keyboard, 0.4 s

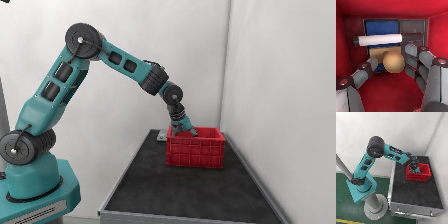R 84 269 659, 32 91 26, 95 -32 -7, 41, tips 0 -28 121, 19 25 123, 0 28 123, -19 26 123. Camera 350, 0 21 98, 100 -2 0

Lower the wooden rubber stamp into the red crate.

> r33 x1
